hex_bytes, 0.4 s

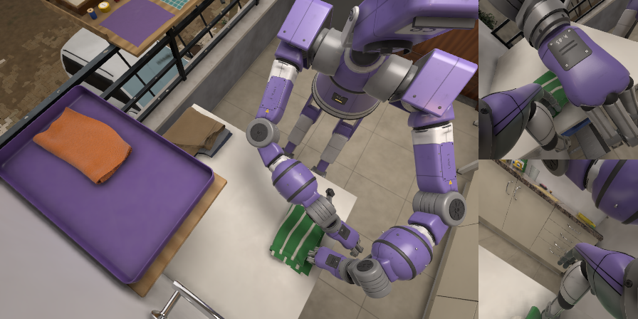R 344 901 94, 11 99 -8, 82 -14 -55, 90, tips 15 -6 124, 21 99 126, 4 100 126, -12 99 122. L 284 896 19, 20 97 -13, 81 -24 -53, 53, tips 15 -13 124, 21 -80 125, 4 -81 126, -13 -81 121. Base. Camera 1739, -1 92 40, 100 1 0

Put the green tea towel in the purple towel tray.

80080A7C18017FC81C15F7FF8258008017F48007FF7E48008007E48008038207BF81D8157CB735800800800800800800800800800800800800800800800
